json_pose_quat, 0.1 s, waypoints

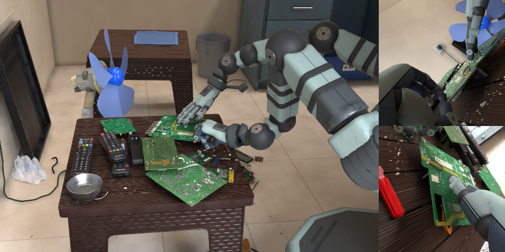R 622 -16 10, -5 0 -100, 38 92 -2, 25, tips 47 87 62, 22 121 81, 4 130 85, -15 122 82. L 549 114 25, 60 7 -80, -79 -11 -61, 0, tips 15 -30 89, 16 -47 91, 5 -37 55, -8 -35 49. Camera -54 975 644, 52 -71 -48, -79 -61 3
{"right": {"position": [0.622, -0.016, 0.010], "rotation": [0.026, -0.195, -0.980, 0.007], "gripper": 0.025, "thumb": [0.047, 0.087, 0.062], "index": [0.022, 0.121, 0.081], "middle": [0.004, 0.130, 0.085], "ring": [-0.015, 0.122, 0.082]}, "left": {"position": [0.549, 0.114, 0.025], "rotation": [0.237, -0.715, 0.622, -0.214], "gripper": 0.000, "thumb": [0.015, -0.030, 0.089], "index": [0.016, -0.047, 0.091], "middle": [0.005, -0.037, 0.055], "ring": [-0.008, -0.035, 0.049]}}

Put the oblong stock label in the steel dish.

{"right": {"position": [0.615, -0.019, -0.007], "rotation": [0.045, -0.195, -0.979, 0.045], "gripper": 0.010, "index": [0.023, 0.120, 0.081], "middle": [0.005, 0.104, 0.105], "ring": [-0.015, 0.120, 0.083]}, "left": {"position": [0.549, 0.114, 0.029], "rotation": [0.235, -0.716, 0.622, -0.214], "gripper": 0.001, "thumb": [0.015, -0.032, 0.089], "index": [0.016, -0.045, 0.090]}}
